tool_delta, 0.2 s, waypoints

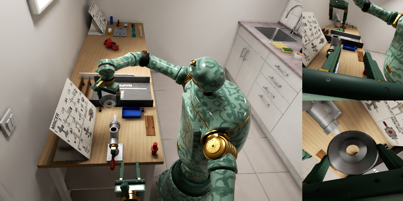R -172 741 851, 1 100 1, -92 0 38, 102. L -26 751 460, -8 0 100, 100 0 8, 50. Base. Camera 1811, 5 65 76, 100 -8 0

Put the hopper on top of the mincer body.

R544468465500500516490 L500500500 B500500500
